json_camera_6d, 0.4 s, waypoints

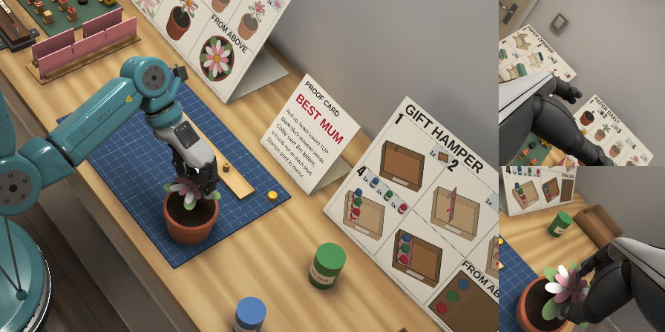R -100 24 1314, -9 62 78, 74 56 -36, 33, tips 15 14 124, 15 80 125, 6 43 75. L -501 -498 1440, 97 23 7, -13 76 -63, 96, tips 15 12 123, 21 -106 124, 4 -106 125. Base. Camera 1236, 12 -60 -79
{"right": {"position": [-0.100, 0.024, 1.314], "rotation": [0.663, -0.548, 0.510, 0.743, 0.562, -0.363], "gripper": 0.033, "thumb": [0.015, 0.014, 0.124], "index": [0.015, 0.080, 0.125], "middle": [0.006, 0.043, 0.075]}, "left": {"position": [-0.501, -0.498, 1.440], "rotation": [0.193, -0.606, -0.772, -0.134, 0.763, -0.633], "gripper": 0.096, "thumb": [0.015, 0.012, 0.123], "index": [0.021, -0.106, 0.124], "middle": [0.004, -0.106, 0.125]}, "base": [0.000, 0.000, 0.000]}

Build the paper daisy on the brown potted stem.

{"right": {"position": [-0.077, 0.004, 1.310], "rotation": [0.699, -0.595, 0.397, 0.715, 0.588, -0.378], "gripper": 0.029, "thumb": [0.015, 0.016, 0.124], "index": [0.015, 0.077, 0.125], "middle": [0.006, 0.043, 0.074]}, "left": {"position": [-0.501, -0.498, 1.440], "rotation": [0.193, -0.606, -0.772, -0.134, 0.763, -0.633], "gripper": 0.096, "thumb": [0.015, 0.012, 0.123], "index": [0.021, -0.106, 0.124], "middle": [0.004, -0.106, 0.125]}, "base": [0.000, 0.000, 0.000]}
